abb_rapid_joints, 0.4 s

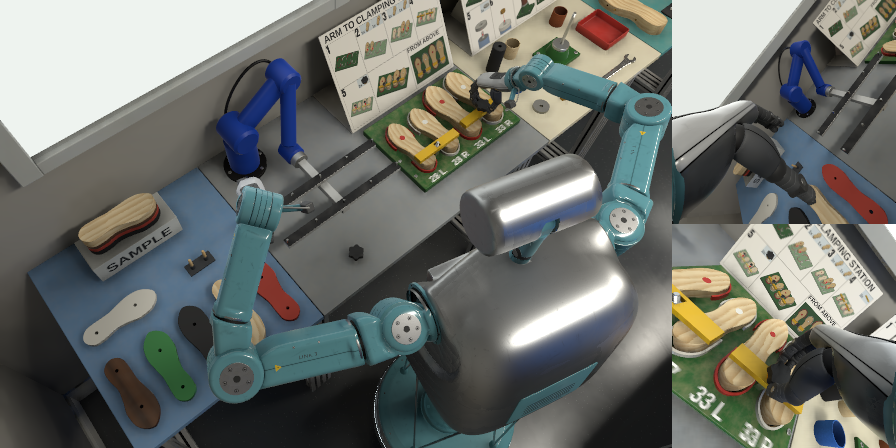R joints 104 56 -108 82 89 -41 10, 616 -337 94, 0 0 -100, 95 32 0, 32, tips 15 23 124, 21 70 125, 4 70 125. L joints 127 86 -78 121 91 -93 35, 399 389 331, 0 0 -100, -100 0 0, 96, tips 15 12 123, 21 -106 124, 4 -106 125. Torso joints 289. Base. Camera -197 484 1345, 44 -20 -88, -41 -91 0
T_ROB_R: MoveAbsJ [103.6,55.6,-107.9,81.7,89.2,-40.7,9.8], vmax, fine, tool0;
T_ROB_R: g_MoveTo 32.4;
T_ROB_R: Set_thumb [14.7,22.8,124.2];
T_ROB_R: Set_index [20.8,70.0,124.9];
T_ROB_R: Set_middle [4.1,70.4,125.2];
T_ROB_L: MoveAbsJ [126.6,86.2,-78.1,121.1,91.3,-93.3,34.9], vmax, fine, tool0;
T_ROB_L: g_MoveTo 96.0;
T_ROB_L: Set_thumb [15.2,12.0,123.1];
T_ROB_L: Set_index [21.2,-105.7,124.2];
T_ROB_L: Set_middle [4.1,-106.2,125.3];
Set_torso [289.2];
Set_base [0.0,0.0,0.0];

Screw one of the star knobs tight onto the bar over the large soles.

T_ROB_R: MoveAbsJ [106.2,52.6,-111.0,89.7,61.9,-53.4,62.0], vmax, fine, tool0;
T_ROB_R: g_MoveTo 17.7;
T_ROB_R: Set_thumb [18.2,53.7,114.2];
T_ROB_R: Set_index [20.2,51.8,119.5];
T_ROB_R: Set_middle [4.7,59.8,121.3];
T_ROB_L: MoveAbsJ [126.6,86.1,-78.0,121.1,91.4,-93.4,34.9], vmax, fine, tool0;
Set_base [0.1,0.1,0.0];
